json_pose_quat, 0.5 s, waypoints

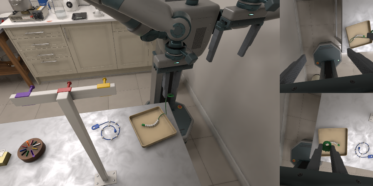R 460 -268 263, 8 0 -100, -2 -100 0, 24. L 440 -47 390, 0 0 -100, 0 -100 0, 128. Camera 852 -492 695, -69 18 -70, 26 97 -1
{"right": {"position": [0.460, -0.268, 0.263], "rotation": [0.002, 0.999, -0.012, 0.038], "gripper": 0.024}, "left": {"position": [0.440, -0.047, 0.390], "rotation": [0.001, -1.000, -0.001, 0.001], "gripper": 0.128}}

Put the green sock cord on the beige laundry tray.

{"right": {"position": [0.487, -0.342, 0.168], "rotation": [-0.002, 1.000, -0.011, 0.022], "gripper": 0.000}, "left": {"rotation": [0.000, -1.000, -0.001, 0.000]}}
